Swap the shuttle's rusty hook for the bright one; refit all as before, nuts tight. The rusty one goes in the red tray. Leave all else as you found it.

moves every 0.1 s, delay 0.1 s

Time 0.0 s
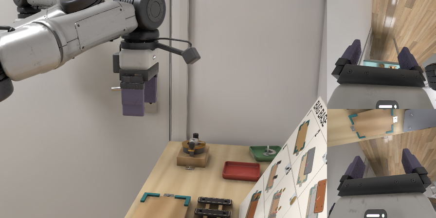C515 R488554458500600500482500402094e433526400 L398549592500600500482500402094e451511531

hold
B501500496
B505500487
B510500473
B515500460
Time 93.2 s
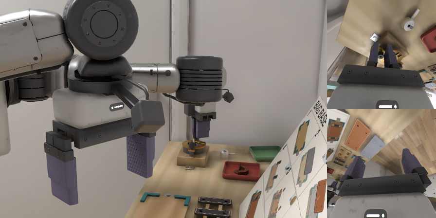C515 R483554370500600500428500431094e405527355 L524604568500600500535500406019e518546488

L481500495
L482500494
L489500494
L498500494
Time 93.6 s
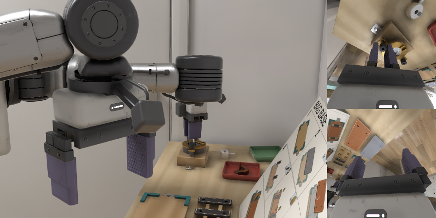C515 R483554370500600500428500431094e405527355 L518604566501600500535500406018e517545485

L508500498
L515500502
L520500505
L519500505
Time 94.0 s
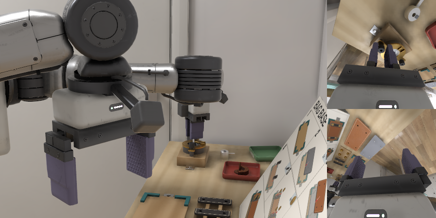C515 R483555370500600500428500431094e405527355 L522604567500600500535500406019e517545486

L511500506
L502500506
L493500502
L485500497
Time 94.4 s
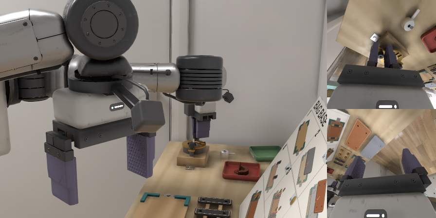C515 R483554370500600500428500431094e405527355 L524604568500600500535500406019e518545488

L481500495
L482500494
L489500494
L497500494
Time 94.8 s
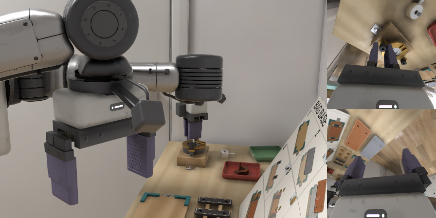C515 R483554370500600500428500431094e405527355 L518604566501600500535500406018e517545485

L508500498
L515500502
L520500505
L520500506
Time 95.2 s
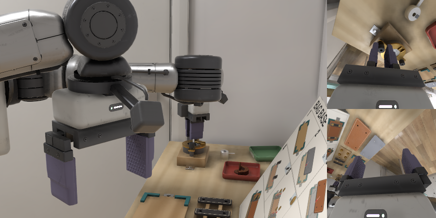C515 R483555370500600500428500431094e405527355 L522604567500600500536500407019e517545486

L512500506
L503499506
L492499502
L486500497
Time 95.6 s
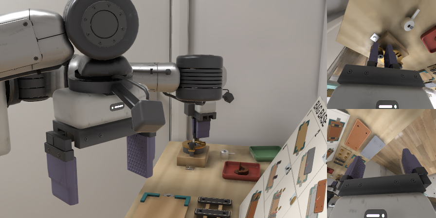C515 R483554370500600500428500431094e405527355 L524604568500600500535500406019e518545488

L489501495
L496501496
L500500498
hold
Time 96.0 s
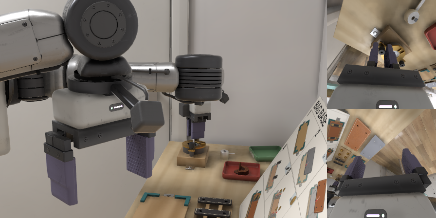C515 R483554370500600500428500431094e405527355 L521604567500600500535500406018e517545486

hold
hold
L500500500500500500482
hold
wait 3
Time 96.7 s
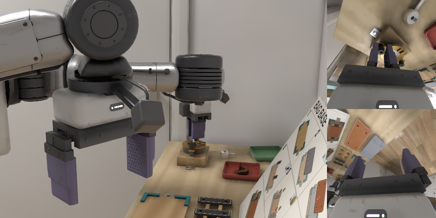C515 R483554370500600500428500431094e405527355 L521604567500600500535500406015e517545486

hold
L500500500500508500500
L500500500500523500500
L500500500500533500500
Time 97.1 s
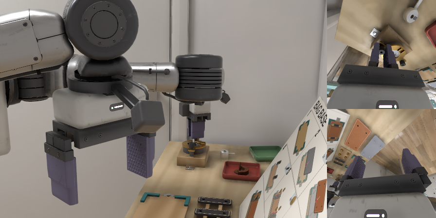C515 R483554370500600500428500431094e405527355 L521604567500600500521500402014e517545486

L500500500500537500500
L500500500500538500500e500504499
L500500500500538500500
L500500500500538500500
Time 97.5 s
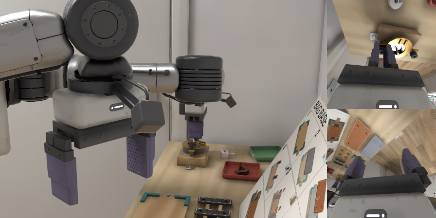C515 R483554370500600500428500431094e405527355 L521604567500600500468500405015e517546486

L500500500500538500500
L500500500501531500500
L500500500501516500500
hold
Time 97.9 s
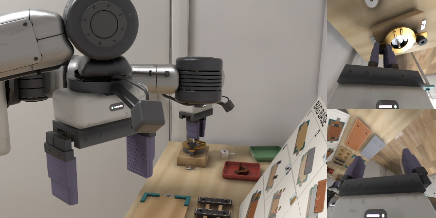C515 R483554370500600500428500431094e405527355 L521604567500600500433500426015e517546486

hold
L500500500500500500521
hold
hold
hold
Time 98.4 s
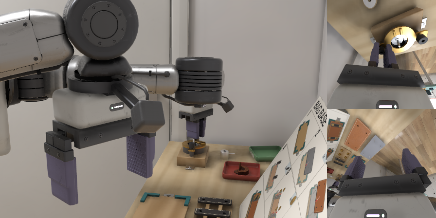C515 R483554370500600500428500431094e405527355 L521604567500600500433500426025e517546486

hold
hold
L501498500
L501491500500498500500
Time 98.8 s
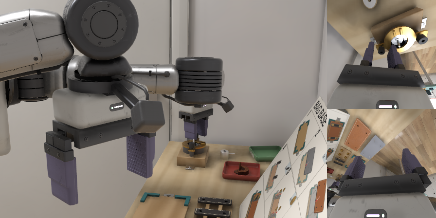C515 R483554370500600500428500431094e405527355 L521604567500600500433500426036e517546486

L503485499500496500500
L507485498500491500500
L512490496499486500500
L513497495500483500500
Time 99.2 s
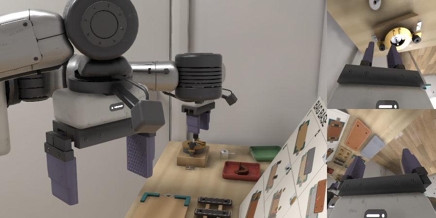C515 R483554370500600500428500431094e405527355 L524599566500600500443500418036e517543485

L514501495500482500500
L514504495500482500500
L514504496500482500500
L513504496500482500500
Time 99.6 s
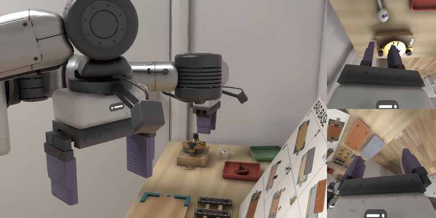C515 R483554370500600500428500431094e405527355 L530600564500600500466500406036e517544484

L513503495500482500500
L514503495500483500500
L514503496500483500500
L514504496500482500500
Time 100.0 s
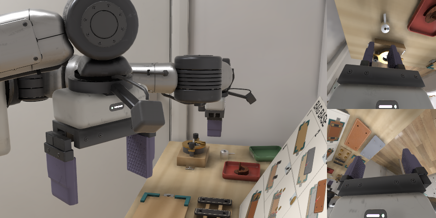C515 R483554370500600500428500431094e405527355 L536601562500600500492500400036e517545483

L513506496500482500500
L512512495500484499500
L511518496500486499500
L507519498500491500500
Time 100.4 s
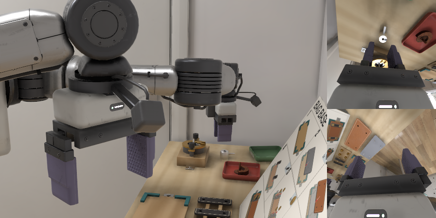C515 R483554370500600500428500431094e405527355 L541606560500600500516500401036e517547483

L503516500500496500500
L501509500
hold
hold
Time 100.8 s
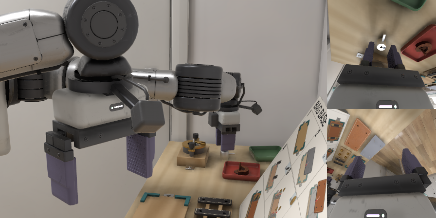C515 R483554370500600500428500431094e405527355 L542610560500600500519500402036e517550484

hold
hold
L499505500500503500500
L499511500500506500500
L499513500500505500500
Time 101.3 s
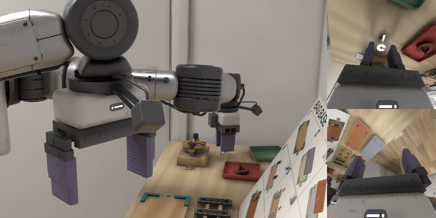C515 R483554370500600500428500431094e405527355 L542612560500600500515500401036e517551484

L500511499
L500506500500501500500
hold
L500500500
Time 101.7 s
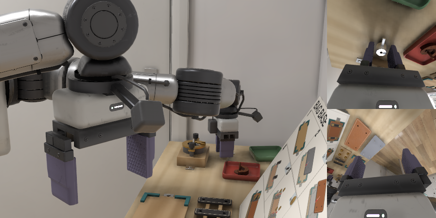C515 R483554370500600500428500431094e405527355 L542615560500600500513500401036e517552484

hold
L500500500500500500464
hold
hold
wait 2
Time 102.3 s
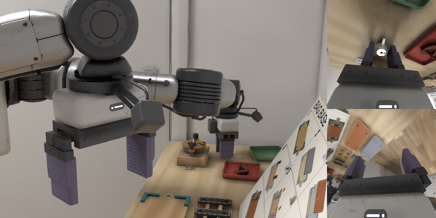C515 R483554370500600500428500431094e405527355 L542615560500600500513500401026e517552484

hold
L500498500
L500492500
L498484499500501500500
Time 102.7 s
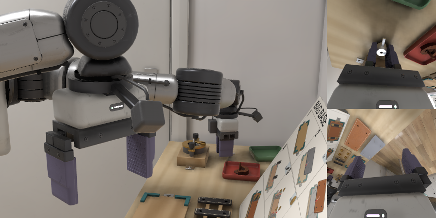C515 R483554370500600500428500431094e405527355 L542615560500600500513500401024e517551484

L490473498500504500500
L481466497500508500500e499484489
Re501500500 L470465496500512500500e497485487
L463469495500514501500
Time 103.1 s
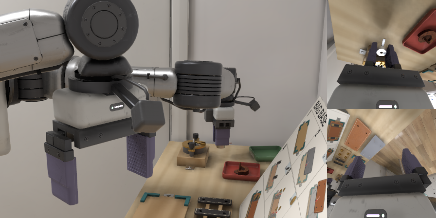C515 R483554370500600500428500431094e405527355 L536603559501600500504500400024e516545480

L463474495500514501500
L468480496500513501500
L477494497499510500500
L486508498500506500500
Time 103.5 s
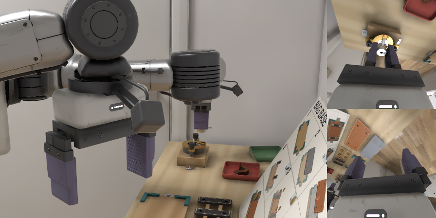C515 R483554370500600500428500431094e405527355 L522593557500600500485500401024e515541476

L493512499
L498510499500501501500
L500508500
L500506501
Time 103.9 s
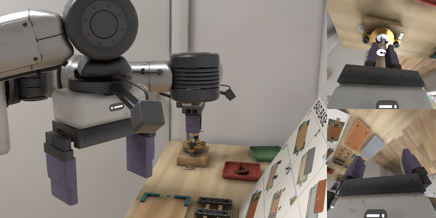C515 R483554370500600500428500431094e405527355 L519597557500600500481500402024e515543475

L500504500
hold
hold
hold
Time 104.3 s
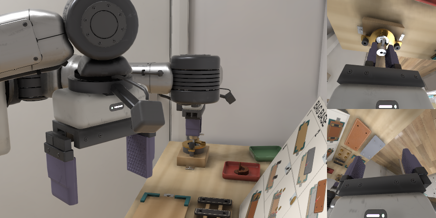C515 R483554370500600500428500431094e405527355 L519599557500600500481500402024e515543476

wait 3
L500500501500502500500
L500500501500506499500
L500501500500507499500
L500503500500504500500
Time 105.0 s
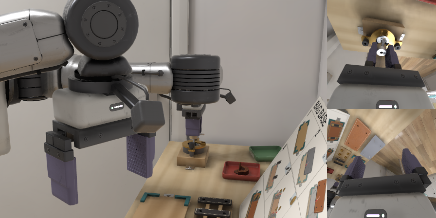C515 R483554370500600500428500431094e405527355 L519599557500600500476500403024e515543476

L500505500
L500505500
L500505500
L500505500
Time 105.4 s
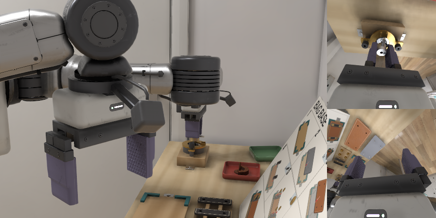C515 R483554370500600500428500431094e405527355 L519601557500600500474500403024e515544476

L500505500
L500505500
L500505500
L500505500
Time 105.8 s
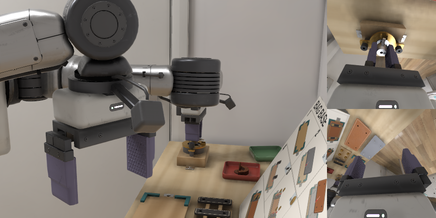C515 R483554370500600500428500431094e405527355 L519603557500600500474500403024e515545476

L500505500
L500505500
L500504500
hold
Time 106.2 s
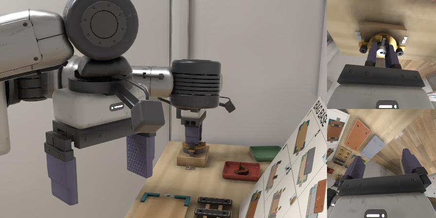C515 R483554370500600500428500431094e405527355 L519605557500600500474500403024e515546476

hold
L500500500500500500522
hold
hold
hold
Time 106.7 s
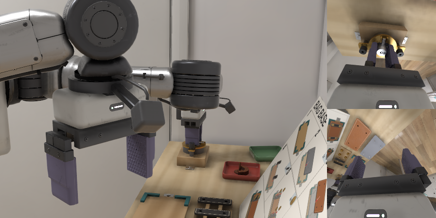C515 R483554370500600500428500431094e405527355 L519605557500600500474500403033e515546476

hold
hold
L500498500
L500491500
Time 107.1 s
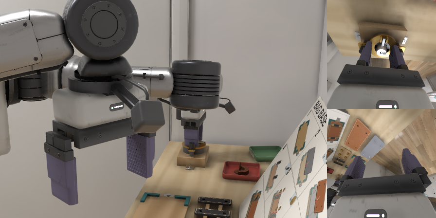C515 R483554370500600500428500431094e405527355 L519605557500600500474500403046e515546476

L500482501
L499470501
L496460501500499500500
L489457502500497500500
